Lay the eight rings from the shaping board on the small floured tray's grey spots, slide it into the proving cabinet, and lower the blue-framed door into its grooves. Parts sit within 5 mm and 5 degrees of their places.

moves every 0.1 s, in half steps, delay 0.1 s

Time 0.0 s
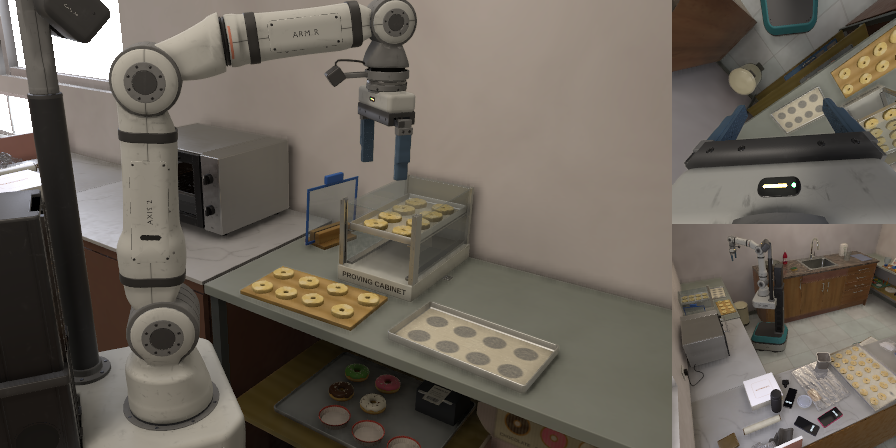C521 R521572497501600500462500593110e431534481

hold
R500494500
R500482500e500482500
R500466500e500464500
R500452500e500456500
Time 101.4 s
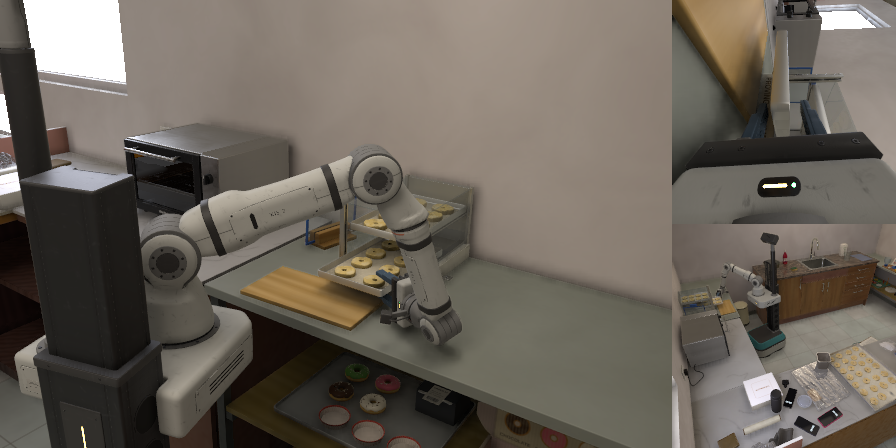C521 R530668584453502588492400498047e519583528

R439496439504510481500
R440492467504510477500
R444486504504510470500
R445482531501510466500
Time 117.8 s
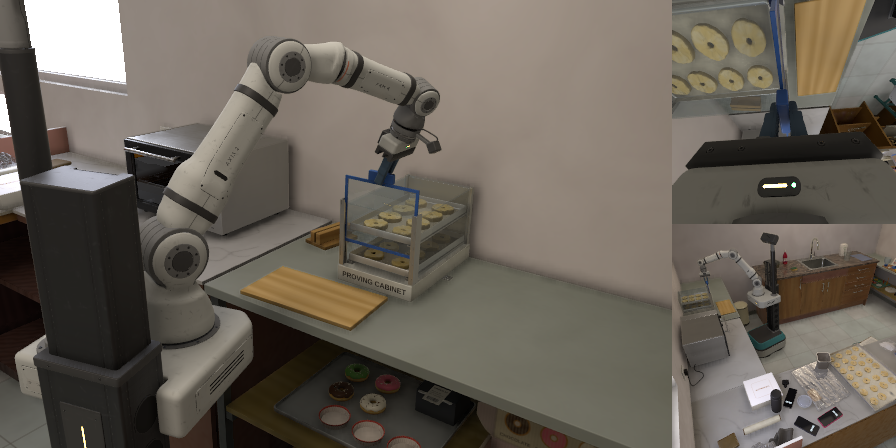C521 R532613610469592523441500419014e475536547

R500562500
R500548500
R500528500
R501518498
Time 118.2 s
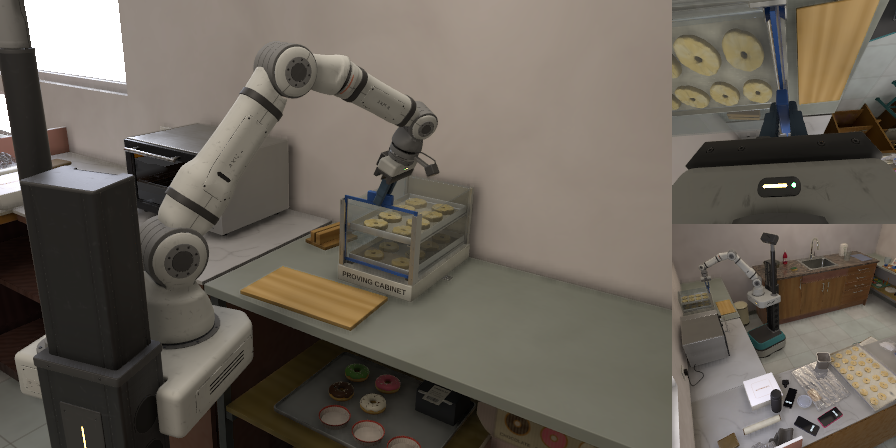C521 R532625610468592523441500419014e477538549

R501514498
hold
R500500500
hold
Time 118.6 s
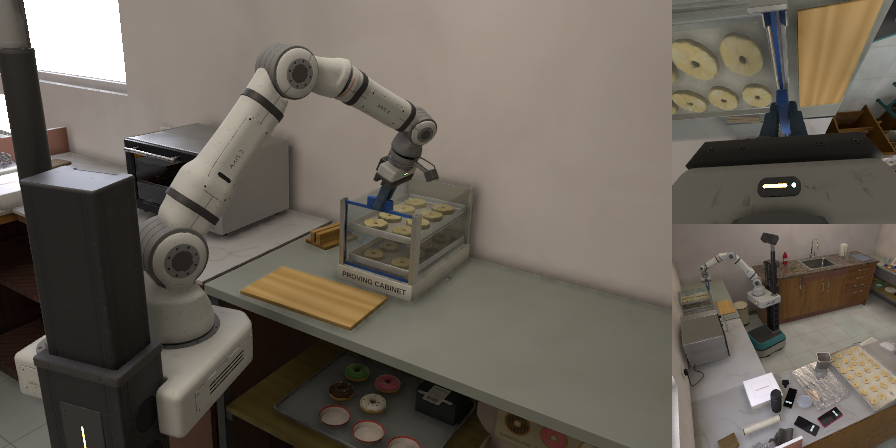C521 R532628610469592523441500419014e478539549

hold
R500500500500500500517
hold
hold
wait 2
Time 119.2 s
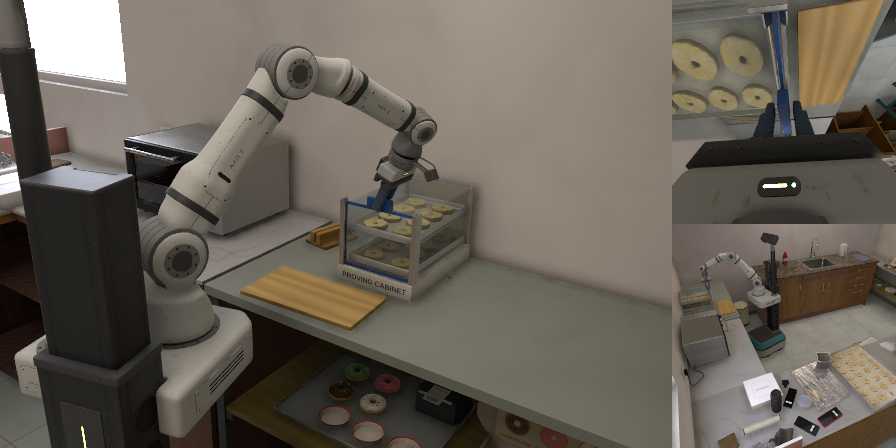C521 R532628610469592523441500419030e478539549

hold
R498494499
R498484499
R500466500500500500509
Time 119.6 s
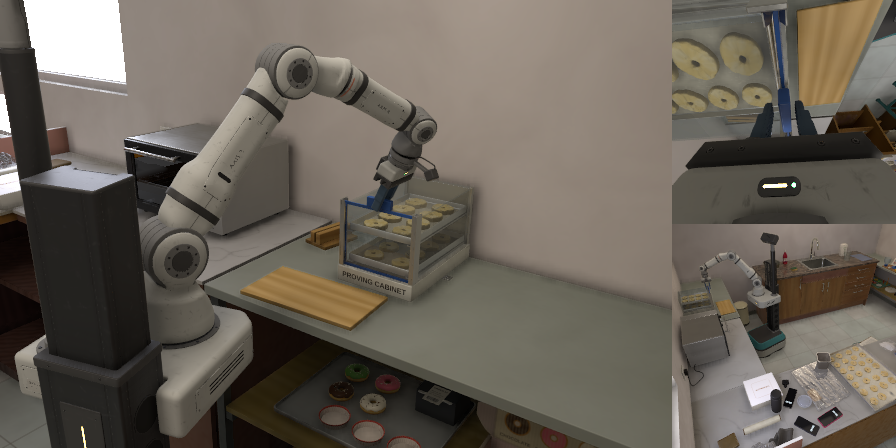C521 R532627610469592523441500419031e478539549

R500444500
R490432485502500501520
R474430462
R461440447500500500510
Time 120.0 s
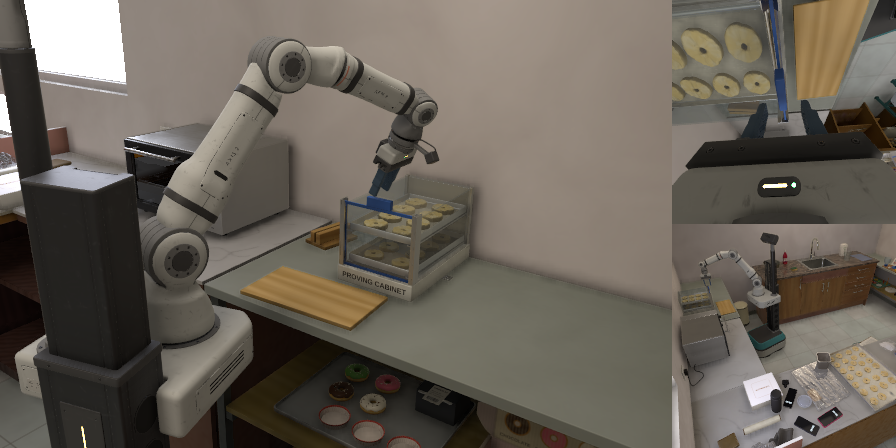C521 R530615608469592523441500419051e475536547

R458454445
R466470455
R479482469
R489490482
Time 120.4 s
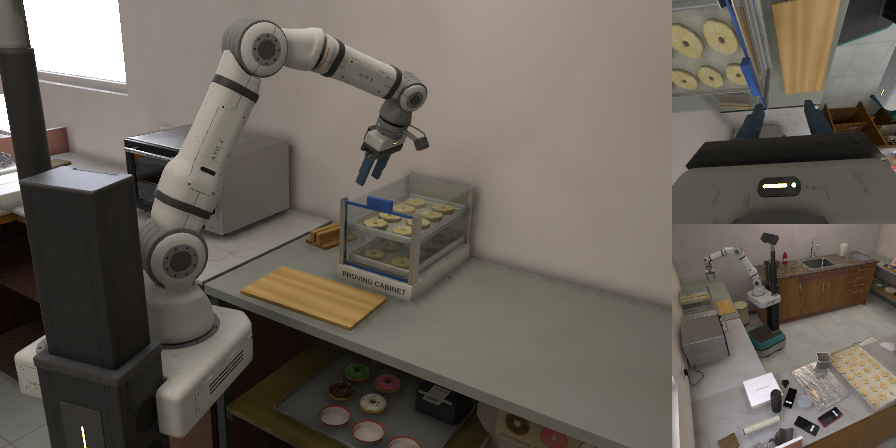C521 R522606597469592523441501419058e465528538

hold
R500500500499500502503
hold
R500500500500500500500
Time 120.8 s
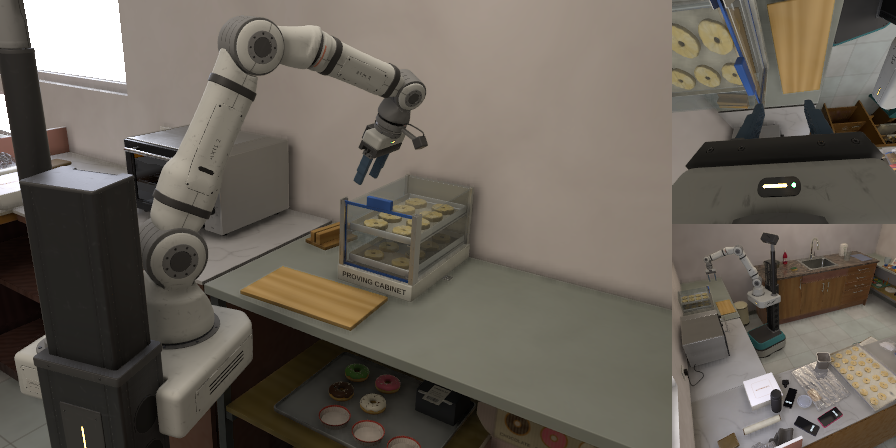C521 R521606596468592523441500419061e463526536

hold
hold
hold
hold
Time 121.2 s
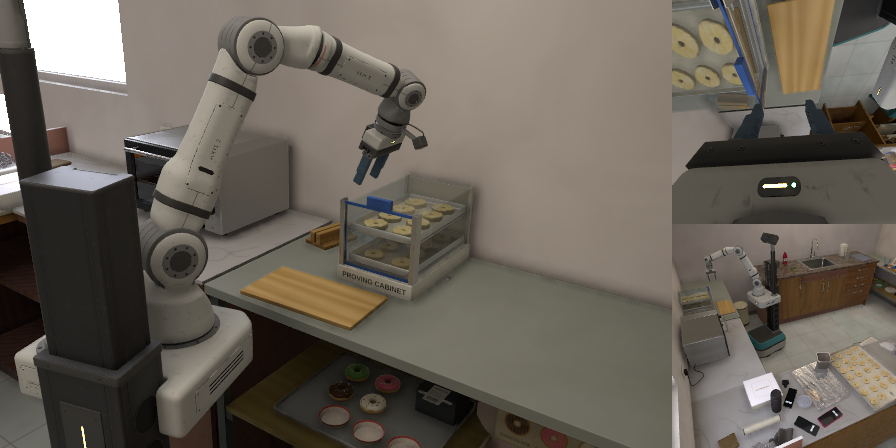C521 R521606596468592523441500419061e463526536

hold
hold
hold
hold
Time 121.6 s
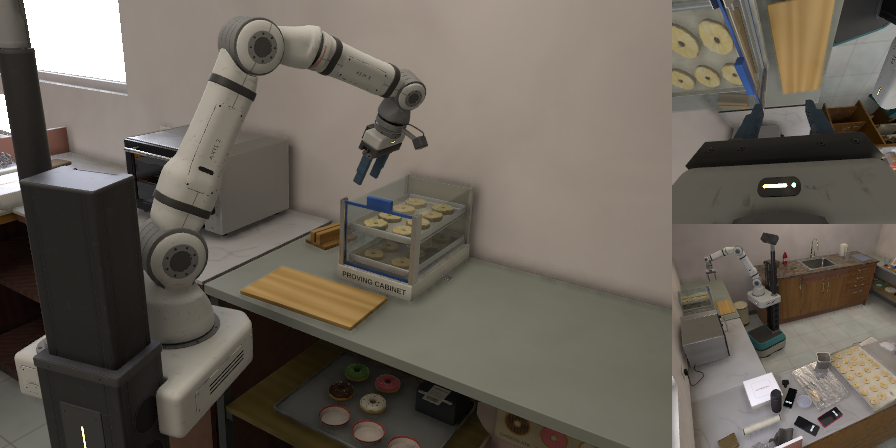C521 R521606596468592523441500419061e463526536

hold
hold
hold
hold
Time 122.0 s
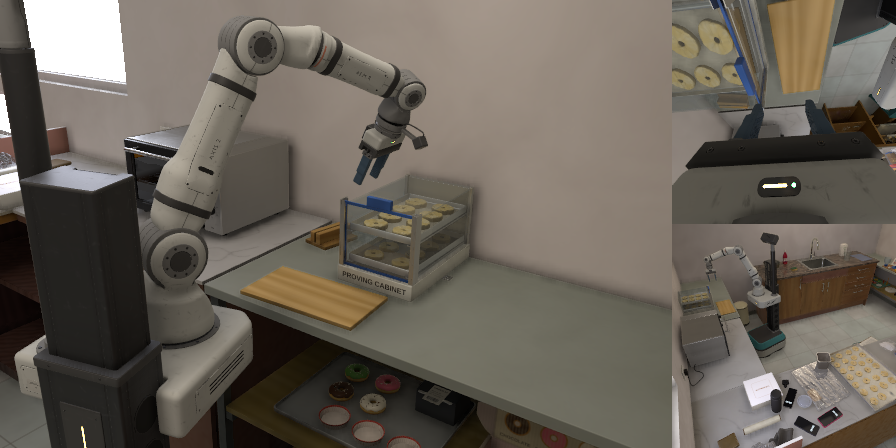C521 R521606596468592523441500419061e463526536

done
